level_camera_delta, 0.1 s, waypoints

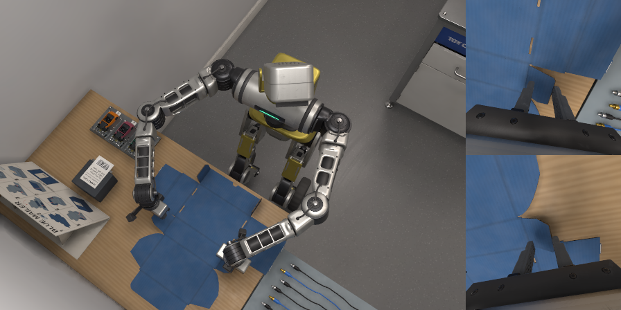R -317 1556 413, 6 100 -4, -82 7 56, 34. L -44 1556 232, -6 100 4, 84 7 -54, 35. Base. Camera 1615, -3 92 38, 100 3 0

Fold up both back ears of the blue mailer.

R532482479498499497481 L468482522503502503481 B500500500
